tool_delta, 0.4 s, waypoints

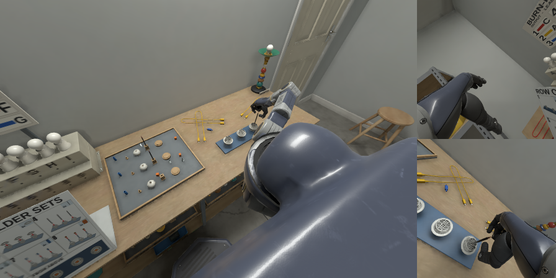R 293 576 685, 0 100 0, -59 0 81, 13, tips 17 27 106, 17 67 108, 6 43 73, -10 41 64, -22 39 58. L -584 324 -127, -75 62 -24, 64 77 -2, 96, tips 15 12 123, 21 -106 124, 4 -106 125, -13 -107 122, -28 -104 102. Base. Head -43 49. Camera 716, 0 76 65, 100 0 0

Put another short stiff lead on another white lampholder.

R514504489t500500500i500500500m500500501r500499502l500500501 L500500500 B500500500
